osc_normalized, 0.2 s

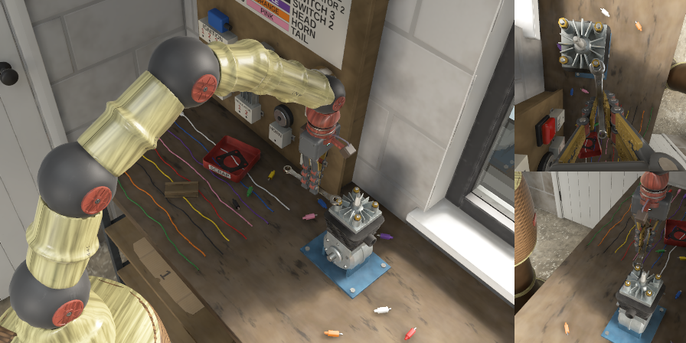R 605 -322 259, 1 0 -100, -92 39 0, 13. Base. Camera -340 -480 1306, 65 21 -73, 32 -95 2

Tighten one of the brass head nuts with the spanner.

[-0.005, -0.031, -0.005, 0.000, 0.000, 0.000, 1.00, 0.000, 0.000, 0.000]
